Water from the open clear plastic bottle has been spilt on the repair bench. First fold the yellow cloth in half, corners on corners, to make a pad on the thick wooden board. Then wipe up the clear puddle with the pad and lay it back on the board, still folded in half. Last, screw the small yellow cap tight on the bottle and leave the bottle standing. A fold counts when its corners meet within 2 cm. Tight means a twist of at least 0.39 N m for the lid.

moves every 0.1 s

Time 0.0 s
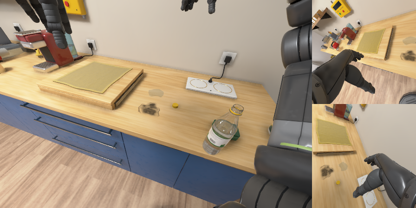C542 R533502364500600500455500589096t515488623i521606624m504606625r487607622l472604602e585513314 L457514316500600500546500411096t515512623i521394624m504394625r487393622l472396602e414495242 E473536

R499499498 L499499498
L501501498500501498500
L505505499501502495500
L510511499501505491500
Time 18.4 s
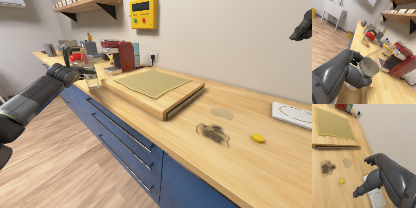C532 R586500315500600500494500600096t515488623i521606624m504606625r487607622l472604602e616516257 L411550410538532587592500460055t515488624i521418625m504418625r488419622l473422609e408556283 E496516

L500502498
hold
L500499498
hold
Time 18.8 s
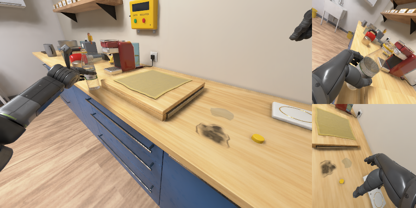C532 R586500315500600500494500600096t515488623i521606624m504606625r487607622l472604602e616516258 L411550410538532587592500460055t516488624i521418625m504418625r488419622l473422609e408557283 E496516

hold
hold
L500500499t501483498i500509499m500505499r500503500
Lt499500500i500500501m500500501r500499500
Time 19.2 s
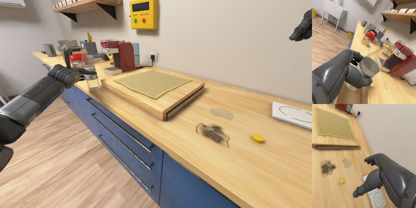C532 R586500315500600500494500600096t515488623i521606624m504606625r487607622l472604602e616516258 L411550411538532587592500460056t516488624i521418625m504418625r488419622l473422609e408557283 E496516

Lt500501500i500499500m500499500l500499500
L499499498t500501500i500498500m500498500r500498500l500498500
Lt500501500i500498500m500498500r500498500l500497500
Lt500501500i500497500m500497500r500497500l500496500
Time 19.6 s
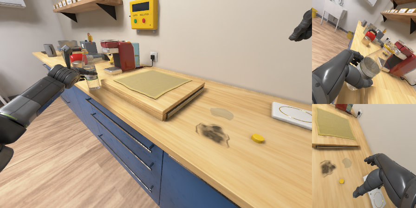C532 R586500315500600500494500600096t515488623i521606624m504606625r487607622l472604602e616516258 L411551411538533587592500460061t516492624i521416626m504416626r488417622l473420609e408557283 E496516

Lt500507500i500492500m500492500r500492500l500489499
Lt499513500i500488500m500487500r500487500l500486498
Lt499517499i500487500m500484500r500484500l500485496
Lt499515498i500486499m500485500r500484500l500486494
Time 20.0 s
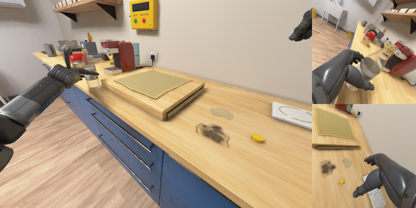C532 R586500315500600500494500600096t515488623i521606624m504606625r487607622l472604602e616516258 L411551411538533587592500460092t515508624i521401626m504401626r488401622l472403606e408557283 E496516

Lt500508498
Ll499494497
hold
hold
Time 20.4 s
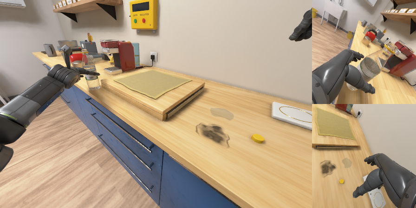C532 R586500315500600500494500600096t515488623i521606624m504606625r487607622l472604602e616516258 L411551411538533587592500460096t515513623i521396625m504394626r488394622l472396602e408557283 E496516

hold
hold
hold
hold
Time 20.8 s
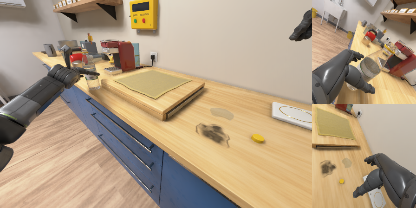C532 R586500315500600500494500600096t515488623i521606624m504606625r487607622l472604602e616516258 L411551411538533587592500460096t515513623i521396625m504394626r488394622l472395602e408557283 E496516

hold
L499499497
L498499495
L495498488
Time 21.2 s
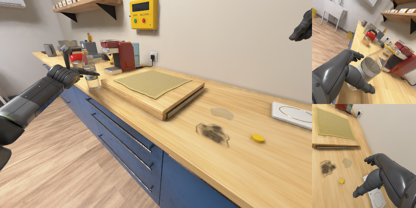C532 R586500315500600500494500600096t515488623i521606624m504606625r487607622l472604602e616516258 L411551410538533587592500460096t515513623i521396625m504394626r488394622l472395602e407557283 E496516

L491496480
L488495471
L488494466500501500500
L492490463498502501500
